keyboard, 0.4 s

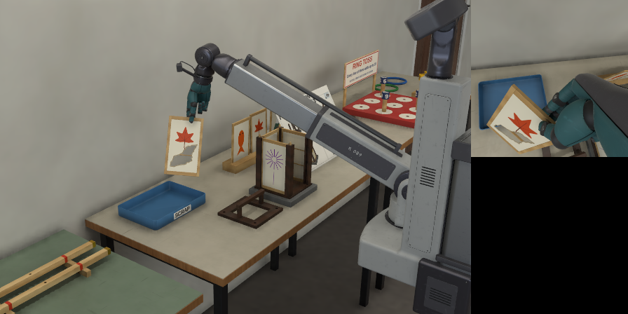R -153 696 2005, -12 86 -49, -20 46 86, 1, tips 15 39 122, 23 57 122, 7 54 123, -8 29 64, -17 31 56. Base. Camera 1820, 0 38 92, 100 0 0

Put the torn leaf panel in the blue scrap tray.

> a21 f58 w7 k10 e13 l1 x1
